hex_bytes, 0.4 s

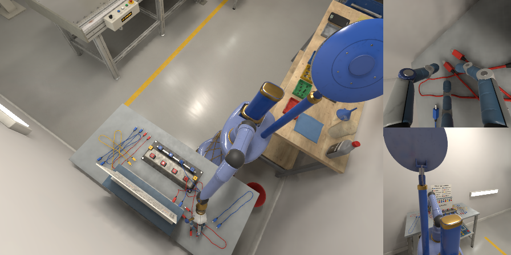R 133 1273 -171, -5 67 -74, 4 74 67, 39, tips 0 -27 147, 24 14 147, -24 14 147. Base. Camera 1315, 7 92 38, 100 -7 0

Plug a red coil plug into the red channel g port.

7D781796C7FE7EC816D9680083C8007C77ED8018377E0801800800800
